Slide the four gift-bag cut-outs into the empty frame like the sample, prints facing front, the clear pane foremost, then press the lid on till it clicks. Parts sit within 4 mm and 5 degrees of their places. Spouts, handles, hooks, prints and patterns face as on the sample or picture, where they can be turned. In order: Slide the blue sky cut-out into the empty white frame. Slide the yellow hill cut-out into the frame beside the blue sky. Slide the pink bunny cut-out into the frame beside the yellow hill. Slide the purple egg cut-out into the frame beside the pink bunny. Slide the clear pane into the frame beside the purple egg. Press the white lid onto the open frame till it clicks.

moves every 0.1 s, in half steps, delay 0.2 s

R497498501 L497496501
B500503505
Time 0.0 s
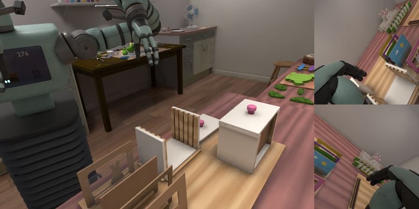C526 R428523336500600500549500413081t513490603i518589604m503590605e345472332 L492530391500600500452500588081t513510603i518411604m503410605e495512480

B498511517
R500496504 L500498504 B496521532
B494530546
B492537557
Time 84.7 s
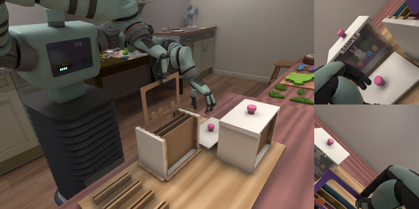C526 R503541372507600497566493425000t513532605i514544606m505537559e418480359 L538583407500600500428500570038t513486604i518436605m504435605e516541498

R497504501
R496502498
R493498496
R496498500499500502500
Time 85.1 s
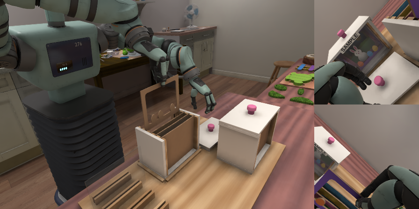C526 R503543372507600497566493425000t513532605i514544606m505537559e418481359 L538583407500600500428500570038t513486604i518436605m504435605e516541498

R500500504495500504500
R503502506
hold
R499498502
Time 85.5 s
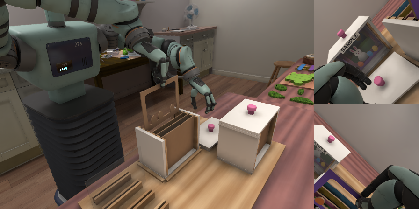C526 R503543372506600496566493425000t513532605i514544606m505537559e419480360 L538583407500600500428500570038t513486604i518436605m504435605e516541498

hold
hold
R497516501
R496536503
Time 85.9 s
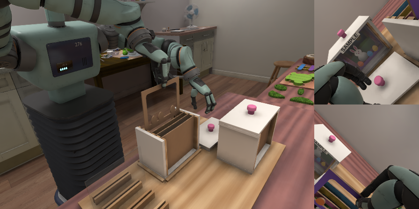C526 R503544372505600495566493425000t513532605i514544606m505537559e420481360 L538583407500600500428500570038t513486604i518436605m504435605e516541498

R497550501
R497562501498500499500
R497568501
R497568501e522548494
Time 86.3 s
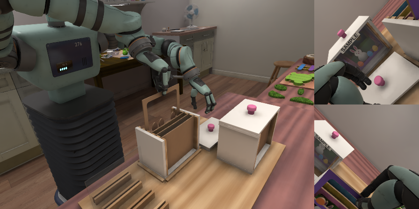C526 R503551372505600495566493425000t513532605i514544606m505537559e422484360 L538583407500600500428500570038t513486604i518436605m504435605e516541498

R497560501e519548494
R497550501t501504499i500499499
R496532500t500501500i500499500
R496522500t500499500i500501500
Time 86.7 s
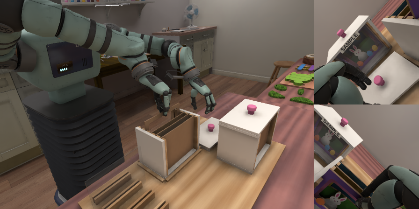C526 R504567373505600494566492425000t513532605i514544606m505537559e426493359 L539583407500600500428500570038t513486604i518436605m504435605e516542498

R497508501t500499500
Rt500498500i499503501
Rt500498500i499504501
Rt501495499i499510500m500500501
